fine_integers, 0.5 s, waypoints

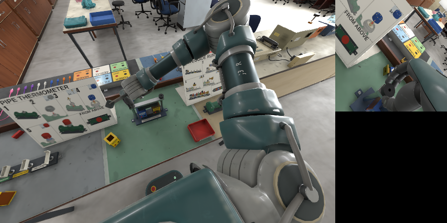R 524 7 169, 0 0 -100, 94 33 0, 22, tips 15 28 124, 24 65 125, 6 64 125, -10 43 56, -22 41 51. Base. Head -24 57. Camera 117 -32 657, 49 -22 -84, -41 -91 0
52399,652,16858,18158,25594,-54,2174,1532,2784,12409,2353,6494,12507,577,6422,12496,-1005,4287,5607,-2177,4150,5115,0,0,0,-4199,10005

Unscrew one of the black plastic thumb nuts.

52399,652,16858,11594,29150,22,694,1325,4400,11903,2264,5868,12324,560,5616,12229,-1017,4314,5588,-2109,4068,5186,-24,52,1,-4195,10003
